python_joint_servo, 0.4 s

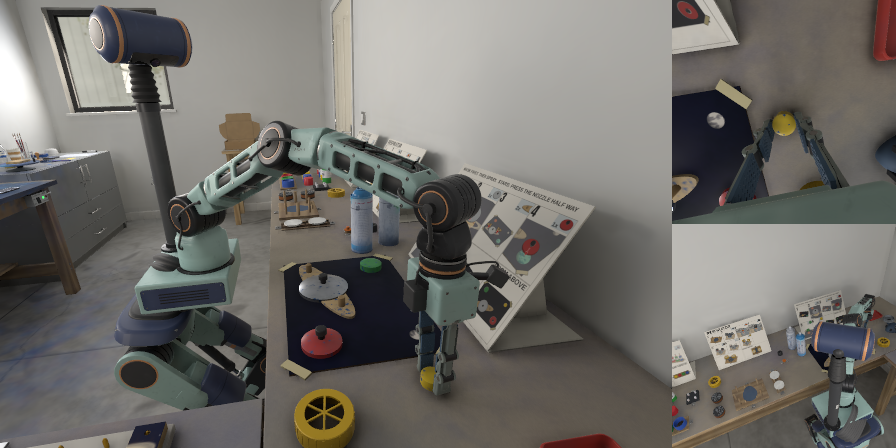R joints 38 56 -26 50 22 78 -64, 468 -493 846, 1 1 -100, 11 -99 -1, 37. Torso joints 221. Base. Camera 254 -898 1256, 15 93 -34, 99 -17 -3
arm.servo_j([0.663, 0.983, -0.452, 0.868, 0.391, 1.360, -1.125])
arm.gripper.move(0.037)
torso.move(0.221)
base.move(0.000, 0.000, 0.000)

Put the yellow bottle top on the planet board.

arm.servo_j([0.630, 0.938, -0.510, 0.841, 0.417, 1.443, -1.085])
arm.gripper.move(0.028)
